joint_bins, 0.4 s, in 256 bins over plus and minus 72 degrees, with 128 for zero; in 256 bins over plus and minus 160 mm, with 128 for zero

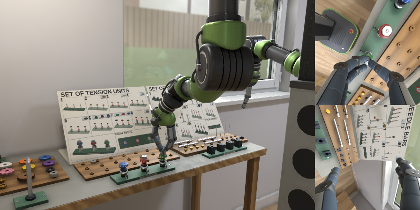R joints 5 -15 124 -5 -104 -5, 457 -266 256, 69 -8 -72, 72 4 69, 126, tips 0 -75 146, 12 74 147, -12 74 147. L joints -21 -16 98 -34 -58 -120, 388 159 84, -2 0 -100, 89 45 -1, 1, tips 0 10 145, 12 -9 147, -12 -8 147. Torso joints 814. Base. Camera -420 669 423, 84 -50 -19, -51 -86 2

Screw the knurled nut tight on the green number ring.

128 128 128 128 128 128 255 128 128 128 128 128 128 128 128 128 136 126 129 157 142 77 0 128 128 128 128 128 128 128 128 128 128 128 128 128
